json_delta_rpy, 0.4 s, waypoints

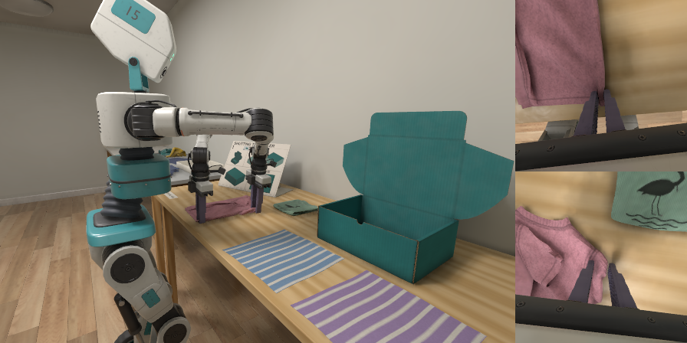R 485 -107 15, 0 13 -99, 2 -99 -13, 28. L 238 -91 14, 0 11 -99, 2 -99 -11, 12. Base. Camera -98 -1043 405, 52 83 -20, 84 -54 0

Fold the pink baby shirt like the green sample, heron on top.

{"right": {"position": {"x": -0.6, "y": 6.9, "z": -1.8}, "rotation": {"roll": 0.9, "pitch": -0.2, "yaw": 0.4}, "grip": 0.05}, "left": {"position": {"x": 0.7, "y": 4.9, "z": -0.7}, "grip": 0.03}, "base": {"forward": 0.0, "left": 0.1, "turn_left": 0.0}}
